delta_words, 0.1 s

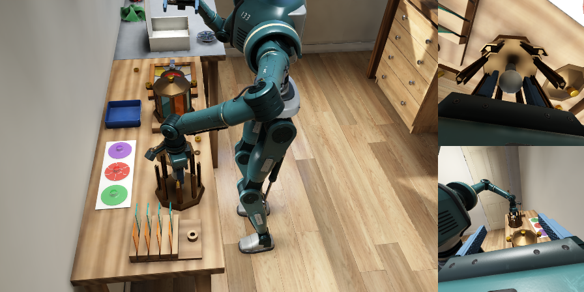R -147 645 1457, 3 7 -100, -100 -8 -3, 110. L -131 945 866, 0 100 1, -32 -1 95, 52. Base. Camera 1033, 0 69 73, 100 0 0

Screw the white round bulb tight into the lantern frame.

R right 0 L right 0 ccw 28 B500500500
